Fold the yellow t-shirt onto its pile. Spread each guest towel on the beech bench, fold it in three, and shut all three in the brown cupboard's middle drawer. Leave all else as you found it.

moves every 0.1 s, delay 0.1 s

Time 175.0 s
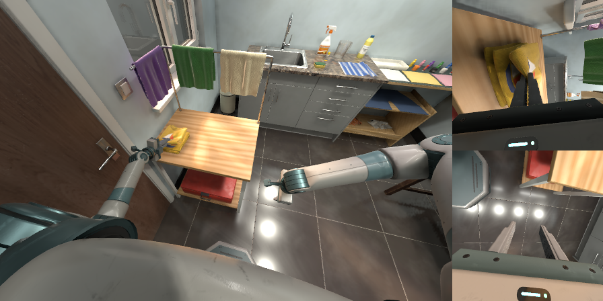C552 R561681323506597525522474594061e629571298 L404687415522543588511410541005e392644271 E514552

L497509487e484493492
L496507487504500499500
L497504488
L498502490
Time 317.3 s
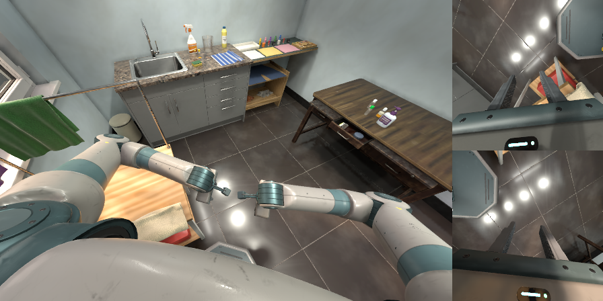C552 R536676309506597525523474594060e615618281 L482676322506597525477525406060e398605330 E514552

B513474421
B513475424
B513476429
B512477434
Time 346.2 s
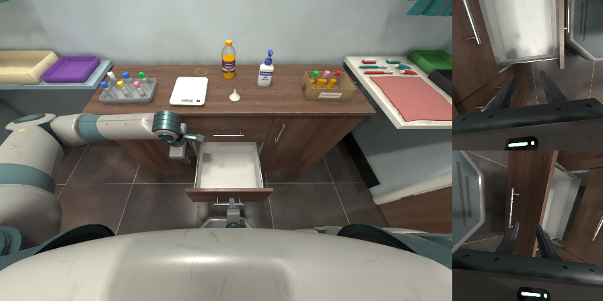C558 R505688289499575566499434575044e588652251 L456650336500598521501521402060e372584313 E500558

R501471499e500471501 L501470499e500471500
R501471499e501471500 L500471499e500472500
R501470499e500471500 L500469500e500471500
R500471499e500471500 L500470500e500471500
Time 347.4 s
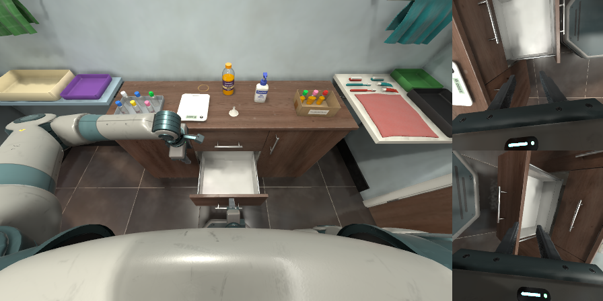C558 R505688289499575566499434575044e588652251 L456649336500598521501521402060e372584313 E500558

R500471499e500471501 L501470499e500471500
R500471499e500471501 L501471499e500472500
R501470500e500471501 L501470499e500471500
R501471500e500471501 L500471499e500472500
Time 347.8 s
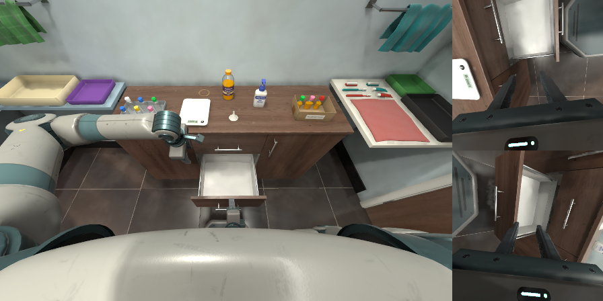C558 R505688289499575566499434575044e588653251 L456650336500598521501521402060e372585313 E500558

R501471500e500471500 L500470499e500471500
R500471499e500471500 L500470499e500471500
R500471499e500471500 L501470499e500471500
R500471499e500471501 L501471499e500471500
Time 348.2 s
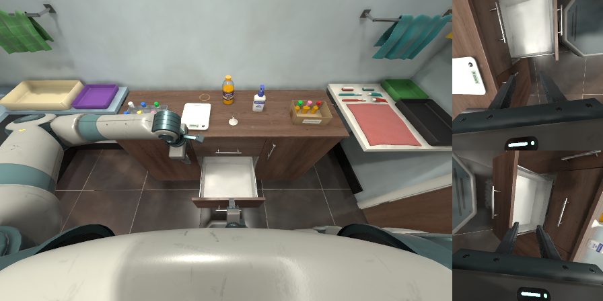C558 R505688289499575566499434575044e588653251 L456650336500598521501521402060e372585313 E500558

R501470499e500471501 L501470499e500471500
R501470499e500471501 L501470500e500471500
R501470499e500471501 L501470500e500471500
R501470499e500471501 L501470499e500471500
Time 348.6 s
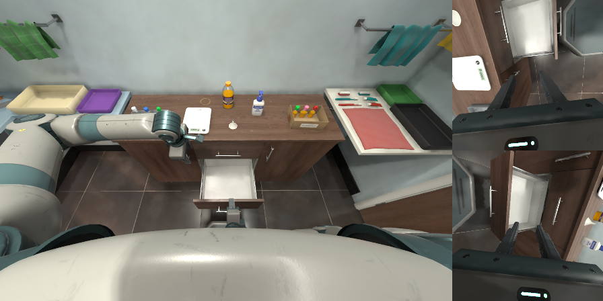C558 R505688289499575566499434575044e588652251 L456650336500598521501521402060e372584313 E500558

R500471499e500471501 L500471499e500472500
R500471500e500471500 L500471499e500472500
R500472500e500471500 L500471499e500472500
R501473499e501471500 L501473499e500472500
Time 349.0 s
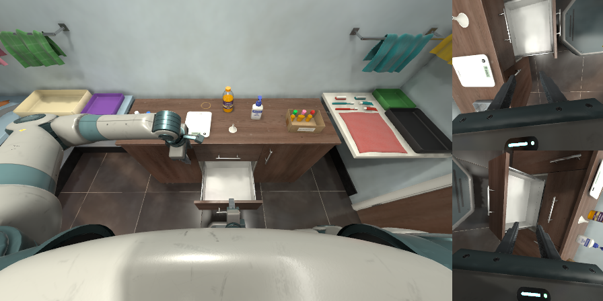C558 R505688289499575566499434575044e588652251 L456650336500598521501521402060e372584313 E500558

R501476499e501471501 L501476499e500474499
R501480499e501475501 L501480499e500478499
R501484499e501481501 L501484499e500483499
R501489499e501488501 L501489499e500489500
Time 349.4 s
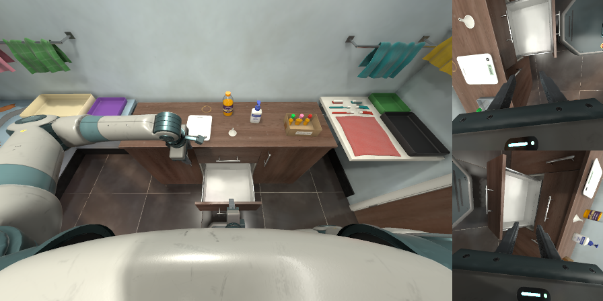C558 R505690289499575566499434575044e589652251 L456651336500598521501521402060e372584312 E500558

Re500493501
hold
hold
L500498499
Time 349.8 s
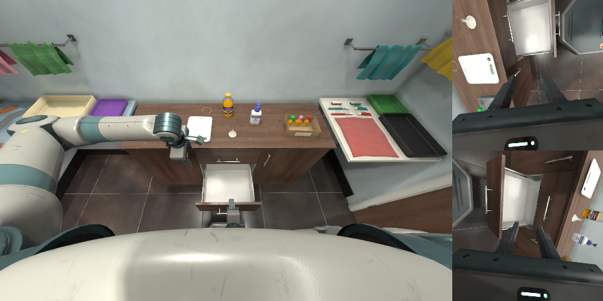C558 R505690289499575566499434575044e589652250 L456652336500598521501521402060e372585312 E500558

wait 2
R502499503501500500500 L501502498503500500500
R503498507503500500503 L502508496506500500500
R506498513505500500500 L504515493510500500500
R508498518506500500503 L505520492514500500500
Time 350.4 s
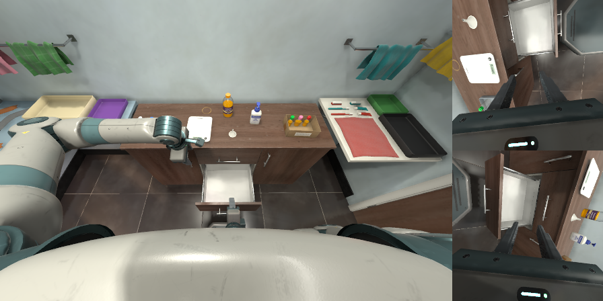C558 R505690291499574568499432574047e590651251 L456654335500597526501526403060e372587311 E500558

R510498522507500500500 L506525490518500500500
R511497526508500500503 L507528489520500500500
R512497527509500500500 L508530488522500500500
R513497528509500500503 L508530487522500500503
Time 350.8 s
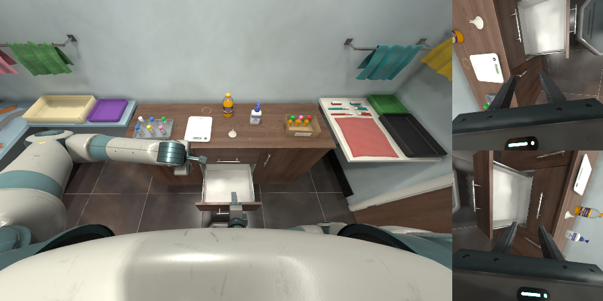C558 R508689298499569572499428569053e592650253 L457661333499591542501542409060e373595308 E500558

R513497528510500501500e514492514 L508530487523500500500
R513497528509500501500 L507529487523500500500
R513497528509500501500 L507529487523500500500
R512497528509500500505 L508529486523500500500e515539475
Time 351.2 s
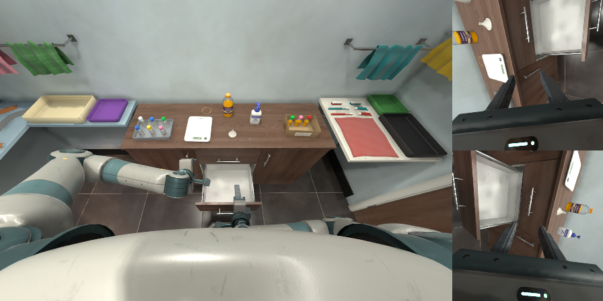C558 R512688308499560580500420560056e597647258 L460673329499576565501565424063e378612298 E500558

R512497528510500500500 L507529486522500500500e516536475
R512496527510500500500 L508528485522500500500e517535476
R511497525509500500500 L507525486520501500500e517531477
R510497522507500500500 L507522487518501500500
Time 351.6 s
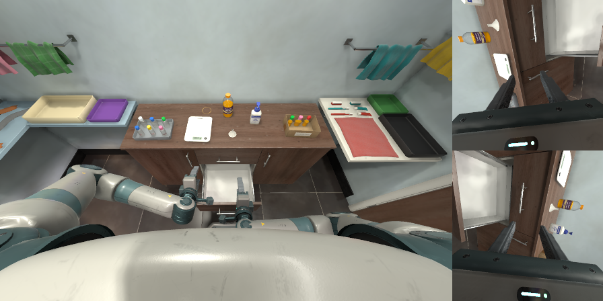C558 R516688316499553585500415553061e600646260 L462681325499561579501579439063e382621293 E500558

R508498517506500500500 L505517490515501500500
R506498513504500500503 L504512492511500500500e508517482
L502507495e503511486
hold
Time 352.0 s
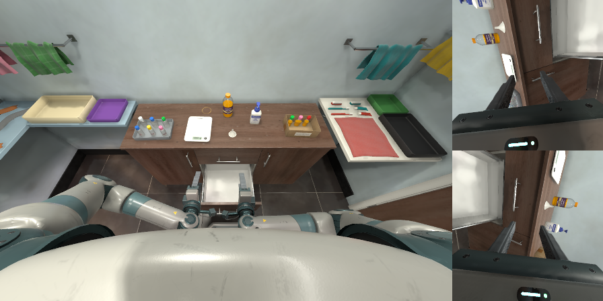C558 R518688322499548588500412548064e602644263 L463687323499548588500588452063e386629286 E500558

hold
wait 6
R501499498
hold
hold
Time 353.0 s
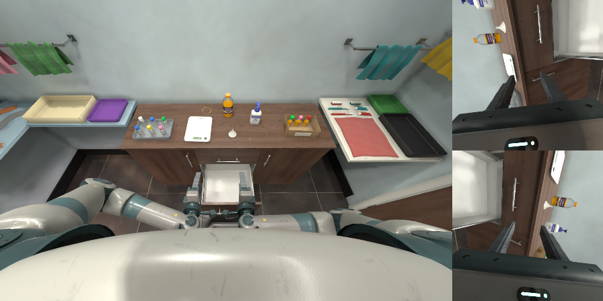C558 R518687322499547588500412547064e602644263 L463687322499547588500588453063e386630284 E500558

R500499499 B500500501
B499499505
B497498511
B495497517
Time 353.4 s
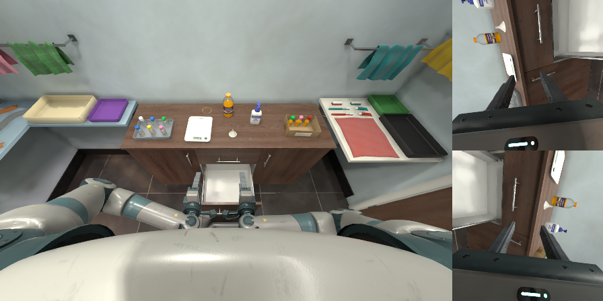C558 R518687322499547588500412547064e602644263 L463687322499547588500588453063e386630284 E500558

B493496522
B492494528
B491493534
B489493540
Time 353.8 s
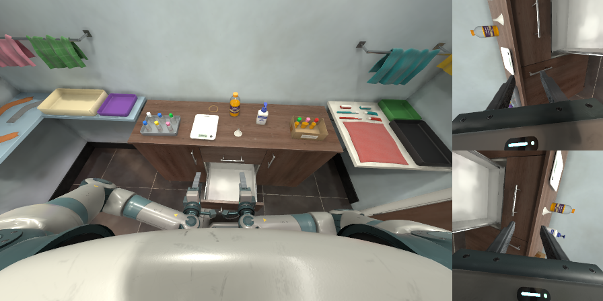C558 R518687322499547588500412547064e603644263 L463687322499547588501588453063e387630284 E500558

B488492545
B487490550
B485489555
B484489559
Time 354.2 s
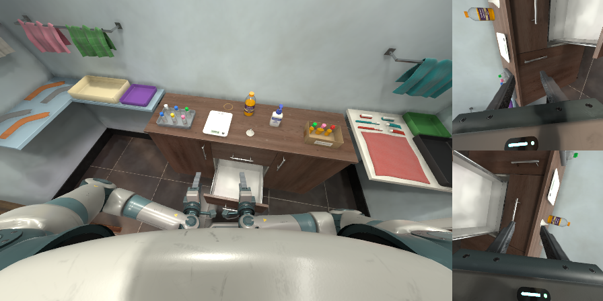C558 R518687322499547588500412547064e602644264 L464687322499547588501588453063e386630280 E500558

B483488563
B482486567
B481486571
B480485574
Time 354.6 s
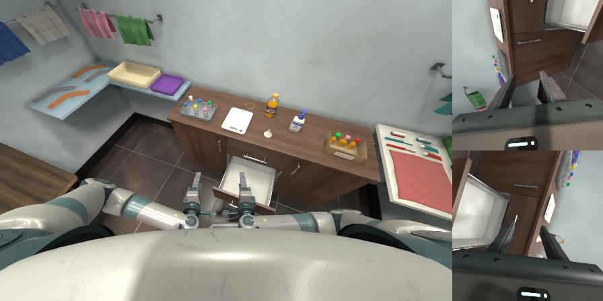C558 R518687322499547588500412547064e602644265 L464687322499547588501588453063e386630280 E500558

B479485577
B479484580
B478483582
B478483584
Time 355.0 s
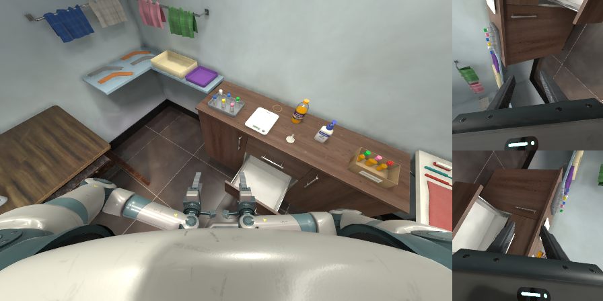C558 R518687322499547588500412547064e602644265 L463687322499547588501588453063e386630279 E500558

B477483585
B477483586
B477482587
B477482587
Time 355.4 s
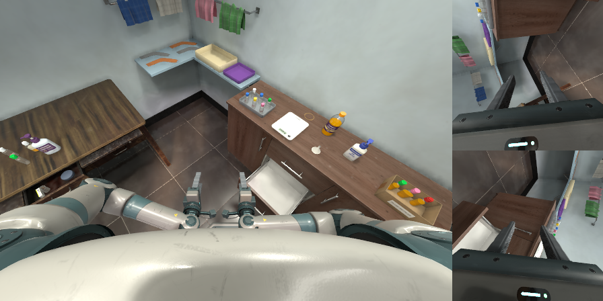C558 R518687322499547588500412547064e603644263 L463687322499547588500588453063e387630284 E500558

B477482587
B477483586
B478483585
B478483584
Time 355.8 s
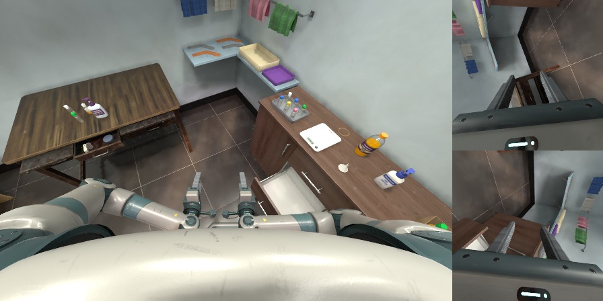C558 R518687322499547588500412547064e602644265 L463687322499547588500588453063e385630279 E500558

B478483582
B478484580
B479485577
B480485575
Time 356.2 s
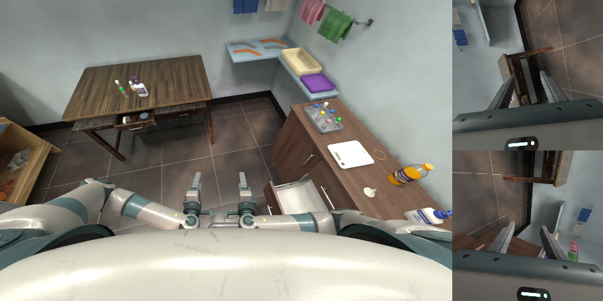C558 R518687322499547588500412547064e602644265 L463687322499547588500588453063e385630280 E500558

B481486571
B482486567
B483487563
B484488560
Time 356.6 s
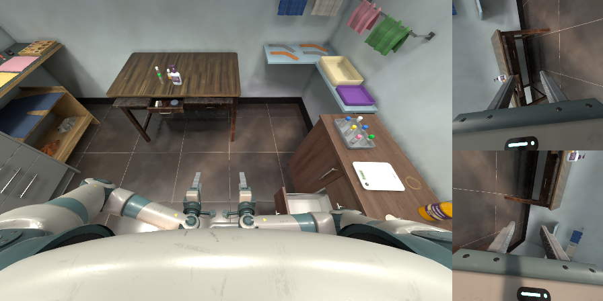C558 R518687322499547588500412547064e603644263 L463687322499547588500588453063e387630284 E500558

B486490555
B487491550
B488491545
B489492540
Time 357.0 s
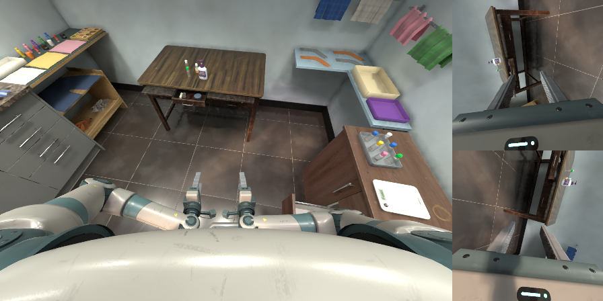C558 R518687322499547588500412547064e602644264 L463687322499547588500588453063e386630282 E500558

B490493534
B492495529
B494496523
B495497517
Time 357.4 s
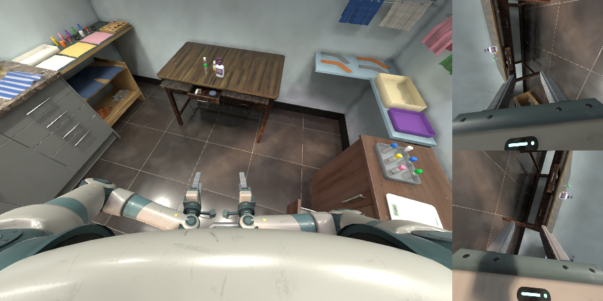C558 R518687323499547588500412547064e602644264 L463687323499547588500588453063e386630284 E500558

B497498512
hold
B499500504
B496503509
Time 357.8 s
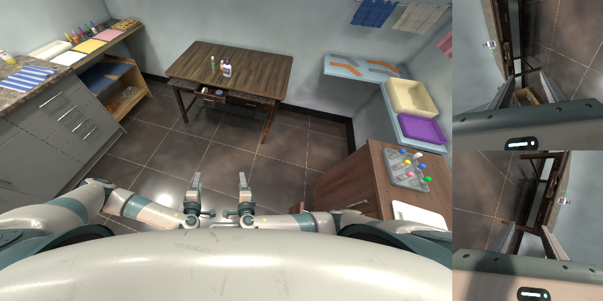C558 R518687323499547588500412547064e602644263 L463687323499547588500588453063e386630284 E500558

B492506517
B488510526
B485512534
B482515542
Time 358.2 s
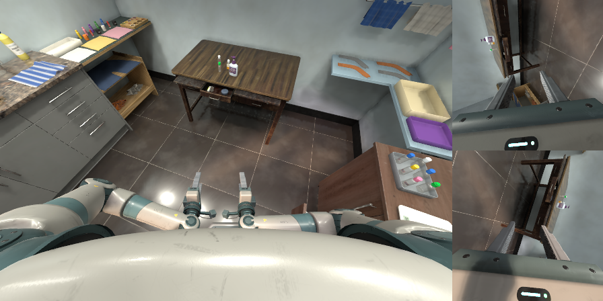C558 R518687322499547588500412547064e602644262 L463687322499547588500588453063e386630283 E500558

B478517549
B475519556
B472521562
B470523568
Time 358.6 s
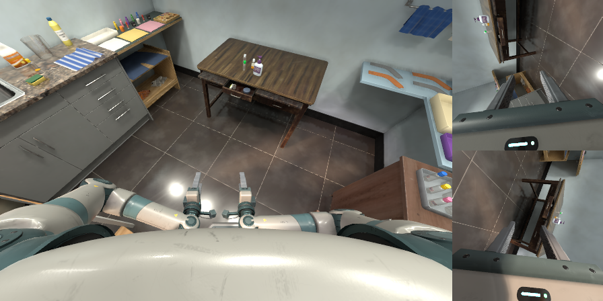C558 R518687322499547588500412547064e600644263 L463687322499547588500588453063e383630279 E500558

B468524572
B466525576
B464526580
B463527583
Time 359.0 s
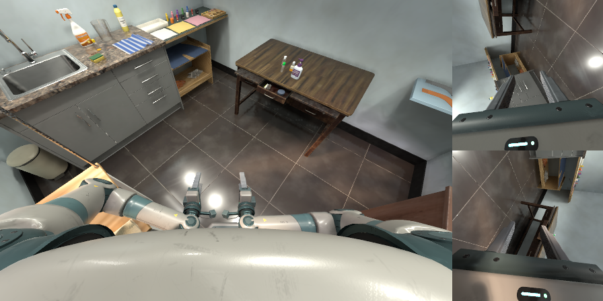C558 R518687322499547588500412547064e603644262 L463687322499547588500588453063e387630283 E500558

B462528584
B462528584
B462527583
B463527582
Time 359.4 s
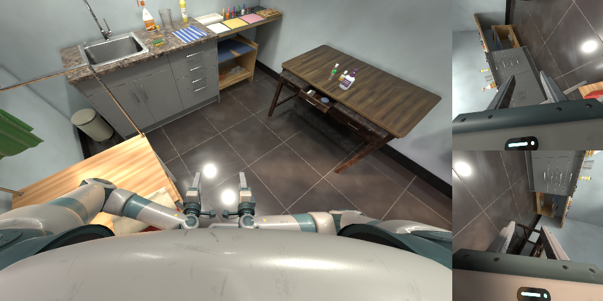C558 R518687322499547588500412547064e600644264 L464687322499547588501588453063e383630278 E500558

B464527580
B466526578
B467524574
B469523569
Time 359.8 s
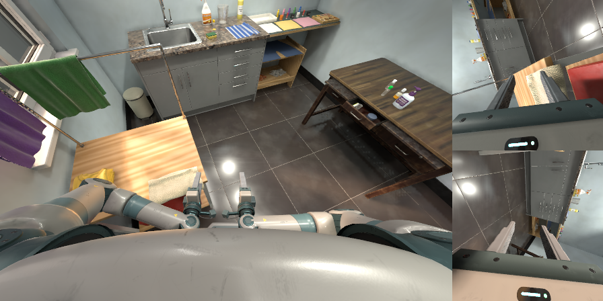C558 R518687322499547588500412547064e600644264 L464687322499547588501588453063e384630279 E500558

B472521563
B475519558
B477517551
B480515544
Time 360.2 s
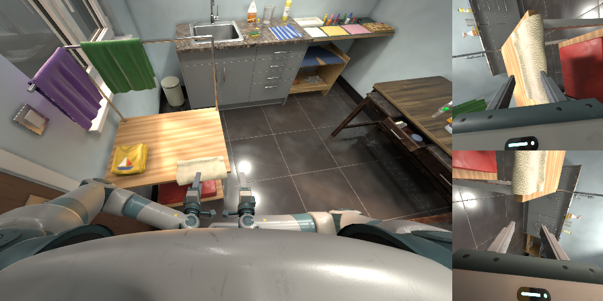C558 R518687322499547588500412547064e603644263 L464687322499547588501588453063e387630284 E500558

B484513536
B488510529
B492507520
B495504511
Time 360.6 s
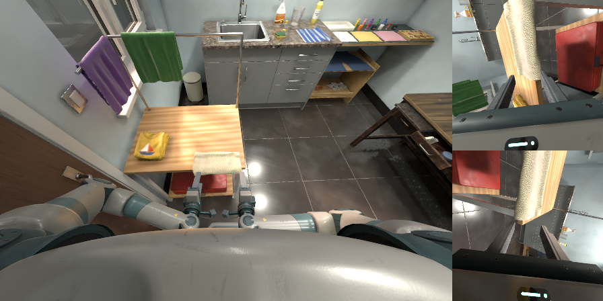C558 R518687323499547588500412547064e603644264 L464687323499547588501588453063e387630285 E500558

hold
hold
hold
hold
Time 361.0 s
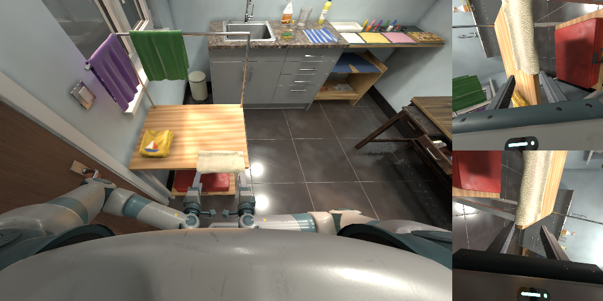C558 R518687322499547588500412547064e602644263 L463687322499547588500588453063e386630284 E500558

hold
E501500
E509492
E521480
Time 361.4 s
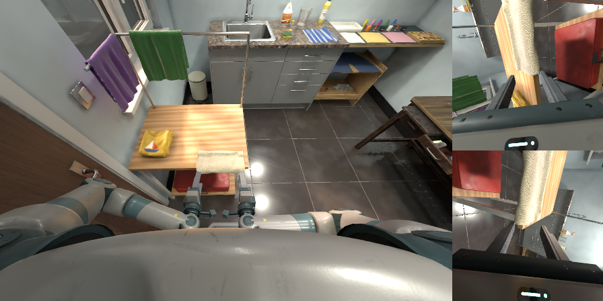C558 R518687322500547588500412547064e603644263 L464687322499547588500588453063e387630284 E500558

E527473
E521478
hold
hold
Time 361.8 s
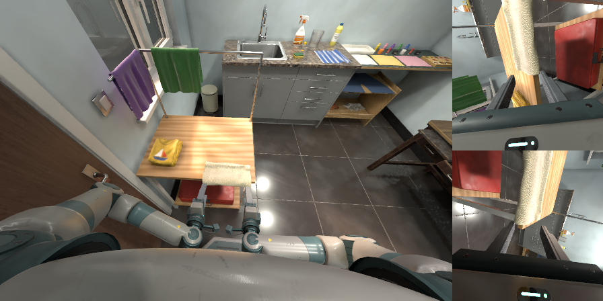C553 R527689319508547588504412547064e605646251 L472689324507547588496588453063e392632293 E505553

hold
hold
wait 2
R500502502501500500500 L500502502501500500500
R500505505502500500500 L500505504502500500500
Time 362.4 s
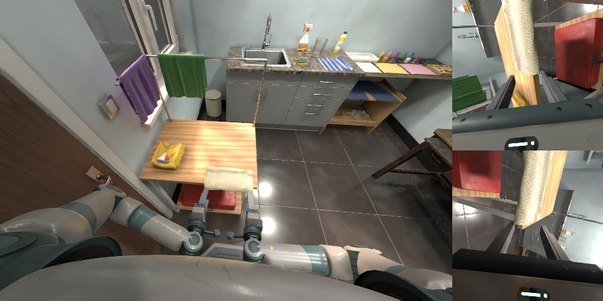C552 R528689318509547588505412547064e605646250 L473689324508547588496588453063e393632294 E506552

R501510509504500500500 L500510508504500500500
R501514512505500499500 L501514510505500499500
R501517514507500499500 L501518513506500499500
R501519516507499499500 L501519515507500499500
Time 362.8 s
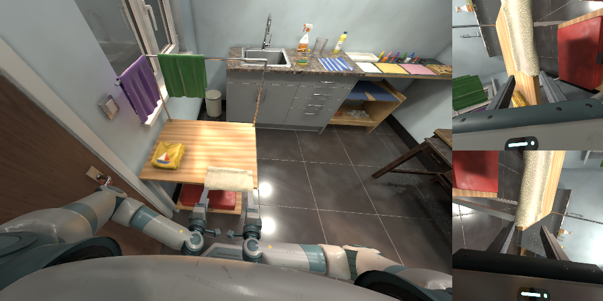C552 R528693321509544590504410543064e604646251 L473693327508543590496590457063e393633294 E506552

R501519516507499499500 L500519515507500499500
R501517515506499500500 L500517514506500499500
R500513511505500500500 L500513510505500500500e508503501
R500509508504500500500 L500509507
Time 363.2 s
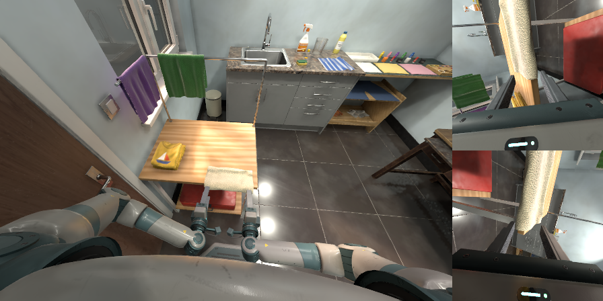C552 R528699327509536593503407536064e601647252 L473699332508536593497593464063e396635292 E506552

R500505504 L500505504502500500500
R501503501
L500501500
hold
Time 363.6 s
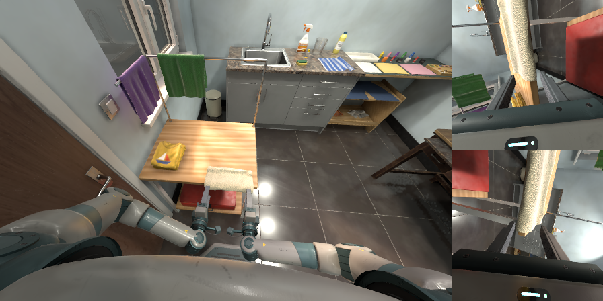C552 R528701328509534594503406534064e600648252 L473701333508534594497594466063e398636293 E506552

hold
hold
R501501501500500500503 L500501501501500500503
R501503503501500500505 L500502502501500500506
R502505505 L501505505
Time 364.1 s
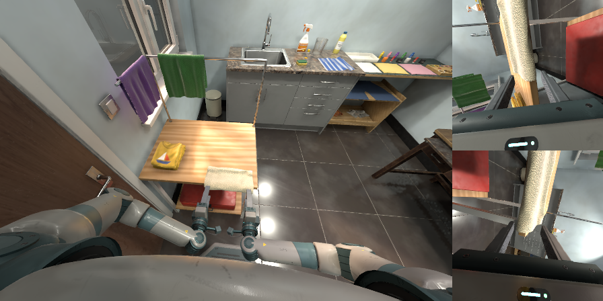C552 R528701328509534594503406534069e600648252 L473701333508534594497594466069e398636293 E506552

R503507507502500500503 L501506507502500500503
R503507509e498499508 L501508509
R503508511502500499500 L501508511503501500500
R502507513 L502507513
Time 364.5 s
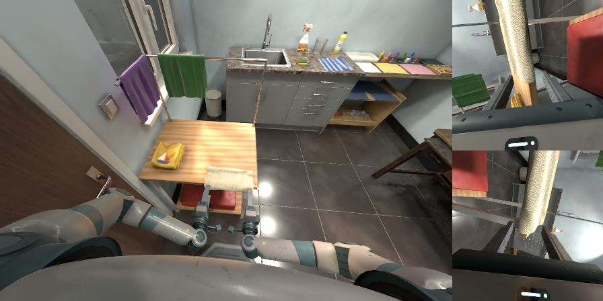C552 R529704331509532594503405532072e599648254 L473704336508532594497595468072e399637293 E506552

R502507514 L502506514
R502505515 L501505515
R502505515 L501505515
R502504515 L501504515
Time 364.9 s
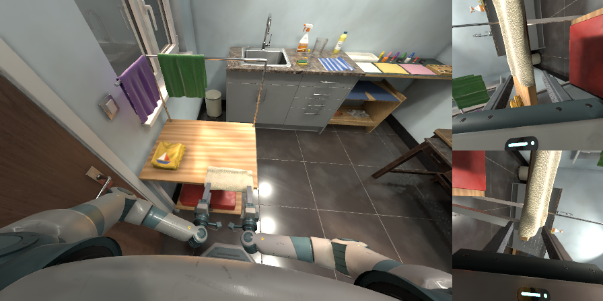C552 R530706336509531595503405531072e598648256 L474706341509531595497595470072e401636294 E506552

R502503513500499500497 L502502513500500500497e505497508
R501502510 L501501511
R501500507500500500487 L501500508500500500487
R500499505
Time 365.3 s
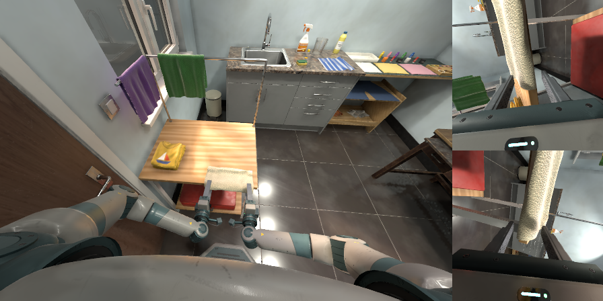C552 R530707340509531595502405531057e597647257 L474707345509531595497595470057e402636295 E506552

R500497503500500500486 L501498502500500500486
R500496501 L500496500
R500495500500500500490 L500495500500500500490
R500494499500500500490 L500494499500500500490
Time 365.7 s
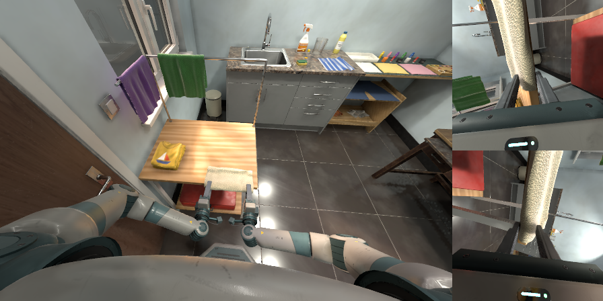C552 R530706341509531595502405531032e597647258 L474706346509531595497595470032e402635296 E506552

R500494499500500500490 L500494499500500500490
R500495499500500500490 L500495499500500500490
R501496499500500500490 L500496499500500500490
R501497499500500500490
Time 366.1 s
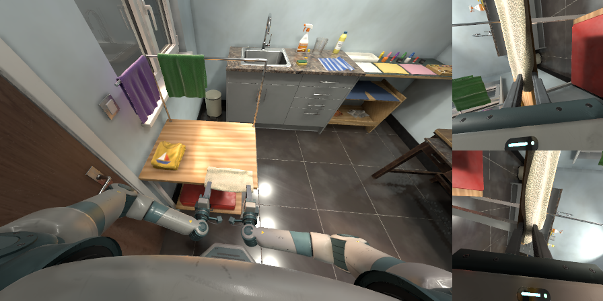C552 R530705341509531595502405531014e598647258 L475705346509531595497595469019e401635296 E506552

R501498499500500500493 L500498499
hold
R500499500500500500495 L500499500500500500490
R500499500500500500495 L500499500500500500490
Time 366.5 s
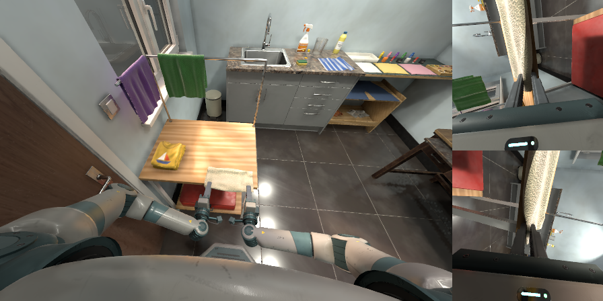C552 R530704341509531595502405531010e599647258 L475704346509531595497595469018e401635297 E506552

R500499500500500500495 L500498500500500500491
L500498499500500500491
L500498499500500500492
L500499499
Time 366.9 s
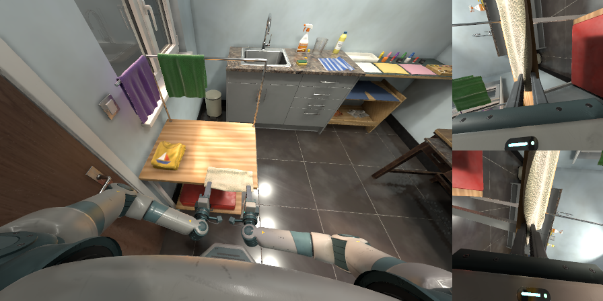C552 R530704341509531595502405531010e598647258 L475704346509531595497595469017e400634297 E506552

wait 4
R500496500 L500496499499500500500
R500493500498500501500 L500493500498500500500
R501488501497500501500 L500488501497499500500
R501484502495500501500e510493508 L500485501495499500500
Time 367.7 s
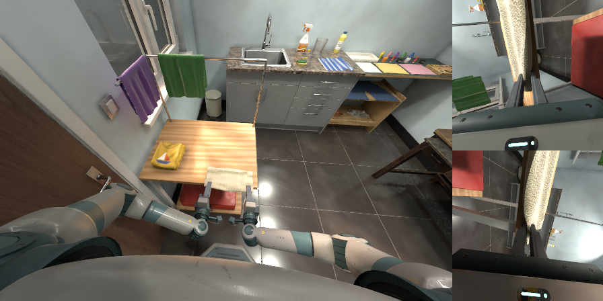C552 R530704341508532594503405532010e599646258 L474703346509532594497595468017e400634297 E506552

R500481502494500501500e511492510 L500481501494499500500
R500479502493500501500 L500478502493500501500
R501477502492500501500 L500477504492500501500e489483515
R501476503491500501500 L500477504491500501500e490482516
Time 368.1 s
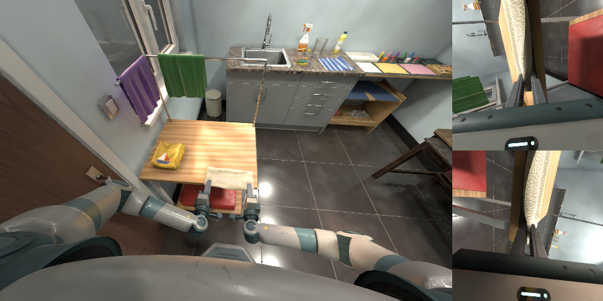C552 R530697342508539592504408538010e603644261 L474697347508539592497592461017e396629300 E506552

R501477504490501501500 L500477505490499501500e490481517
R501477506489501501500 L500477505489499501500e490480516
R501478506488500501500 L501477506489500501500e491479517
R501478506488500501500 L501478506489500501500
